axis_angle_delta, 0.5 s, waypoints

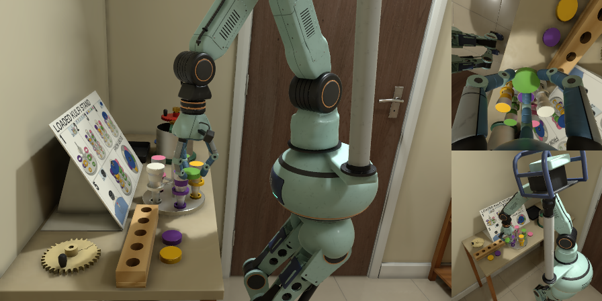R 341 216 945, 0 1 -100, 100 -10 0, 42, tips 0 -30 146, 25 14 146, -25 15 146. Base. Camera 349 1044 1292, -10 -94 -33, -99 9 7

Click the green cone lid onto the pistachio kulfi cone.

position: 2.5 -15.3 5.2; rotation: -0.04 0.00 -1.00 5.7; gripper: 2.7; thumb: 0.0 1.1 -0.4; index: -1.3 -0.7 -0.5; middle: 1.4 -0.9 -0.6
base: 0.0 0.0 0.0
